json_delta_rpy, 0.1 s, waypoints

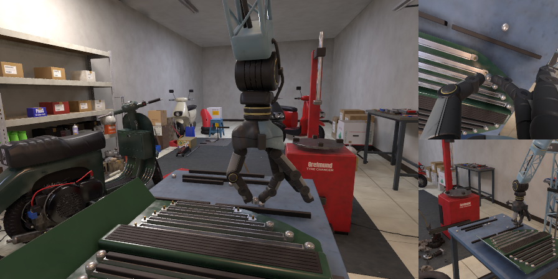R 495 -66 907, 0 -1 -100, -99 -13 0, 13, tips 0 -19 176, 30 111 168, 0 17 178, -30 111 167. Camera 524 501 1142, 14 -97 -18, -99 -13 -2

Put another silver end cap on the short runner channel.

{"arm": {"position": {"x": 5.4, "y": 8.0, "z": 0.4}, "rotation": {"roll": 0.1, "pitch": 0.3, "yaw": -0.1}, "grip": 0.00, "thumb": {"thumb_x": 0.0, "thumb_y": 3.5, "thumb_z": -1.0}, "index": {"index_x": 0.0, "index_y": 5.4, "index_z": -4.5}, "middle": {"middle_x": 0.0, "middle_y": -5.3, "middle_z": -1.7}, "ring": {"ring_x": 0.0, "ring_y": -0.1, "ring_z": 0.1}}}
